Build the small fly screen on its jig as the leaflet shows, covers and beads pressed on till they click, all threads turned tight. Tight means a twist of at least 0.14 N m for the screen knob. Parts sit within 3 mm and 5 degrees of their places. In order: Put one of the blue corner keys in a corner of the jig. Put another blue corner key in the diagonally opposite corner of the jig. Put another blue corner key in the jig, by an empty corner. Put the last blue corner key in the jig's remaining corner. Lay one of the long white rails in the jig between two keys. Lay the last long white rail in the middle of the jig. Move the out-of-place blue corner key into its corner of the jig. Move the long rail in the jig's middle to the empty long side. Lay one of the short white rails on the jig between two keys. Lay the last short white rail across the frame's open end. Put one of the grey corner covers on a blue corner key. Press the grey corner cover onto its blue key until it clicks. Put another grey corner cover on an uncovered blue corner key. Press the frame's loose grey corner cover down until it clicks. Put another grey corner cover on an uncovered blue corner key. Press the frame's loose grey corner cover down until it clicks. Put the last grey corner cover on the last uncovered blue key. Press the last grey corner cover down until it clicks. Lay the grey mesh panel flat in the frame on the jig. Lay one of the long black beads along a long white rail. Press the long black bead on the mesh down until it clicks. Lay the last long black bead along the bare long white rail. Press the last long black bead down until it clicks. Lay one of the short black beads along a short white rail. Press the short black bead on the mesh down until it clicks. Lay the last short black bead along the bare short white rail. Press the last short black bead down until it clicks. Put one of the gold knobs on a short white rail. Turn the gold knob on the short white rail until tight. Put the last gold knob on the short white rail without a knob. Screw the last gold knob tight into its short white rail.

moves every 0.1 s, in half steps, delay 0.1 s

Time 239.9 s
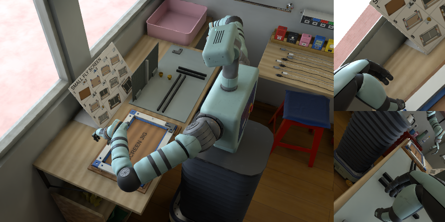C548 R567825652499600499458499409035t513515604i517563606m503564605e589738619 L424811482490599504590510458042t512488605i518434605m503434605e468756399

hold
hold
hold
hold
R500496496
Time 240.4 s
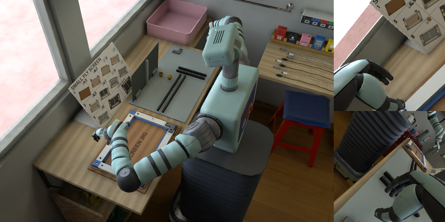C548 R567825652500600499458499409035t513515604i517563606m503564605e589739619 L424811482490599504590510458042t512488605i518434605m503434605e468756399

hold
R500496496
hold
hold
hold
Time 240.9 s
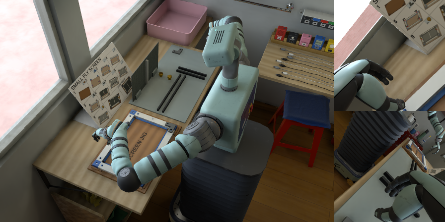C548 R567825652500600500458499409035t513515604i517563606m503564605e589739619 L424811482490599504590510458042t512488605i518434605m503434605e468756399

B500496500
B502484500
B503471500
B504466500
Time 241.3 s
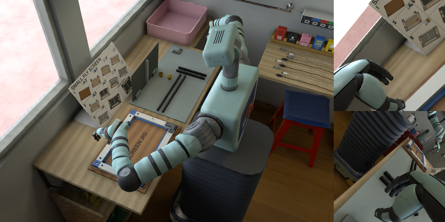C548 R568824655500600500458500409035t513515604i517563606m503564605e590739621 L425812485491599505590511458042t512488605i518434605m503434605e469756402

B503473500
B502487500
hold
hold
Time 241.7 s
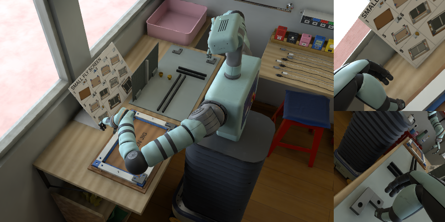C548 R572827668499600498458498409035t513515604i517563606m503564605e593739632 L429811498490599503590510457042t512488605i518434605m503434605e472756412

hold
hold
hold
hold
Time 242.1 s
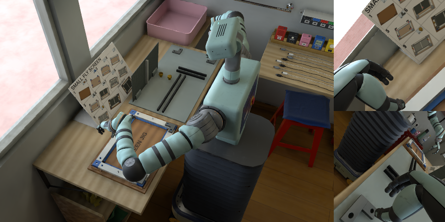C548 R571824664500600500458500409035t513515604i517563606m503564605e593739631 L428812494491599505590510458042t512488605i518434605m503434605e472756412

hold
hold
hold
R500516492
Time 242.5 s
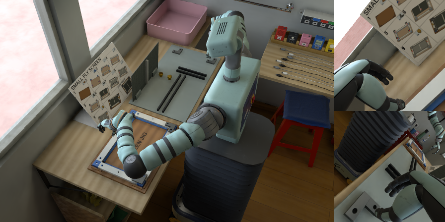C548 R571825666500600499458499409035t513515604i517563606m503564605e593739632 L428811496490599504590510458042t512488605i518434605m503434605e472756412

R498538494
R500546498502500498500
R500544498
R500534496
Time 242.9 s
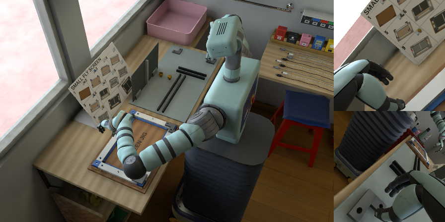C548 R571832665500600500458500409035t513515604i517563606m503564605e591744632 L428811495490599504590510458042t512488605i518434605m503434605e472756412

R500522494
R500510494
hold
hold
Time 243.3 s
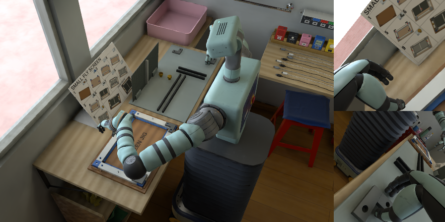C548 R570838664500600500458500409035t513515604i517562605m503564605e589750631 L428811495490599504590510458042t512488605i518434605m503434605e472756412

R502500500i500502500
hold
Rt500503500i500497500m500497500
Rt500505500i500495500m500495500
Rt500505500
